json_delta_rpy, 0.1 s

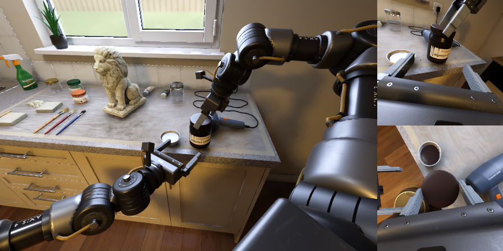R 482 -407 138, 37 20 -91, 47 -88 0, 79. L 442 -285 87, 31 -94 -14, -95 -32 0, 110. Camera 119 -56 478, 63 -50 -59, -62 -78 0

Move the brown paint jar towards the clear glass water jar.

{"right": {"position": {"x": -0.1, "y": -0.1, "z": 4.3}, "grip": 0.63}}
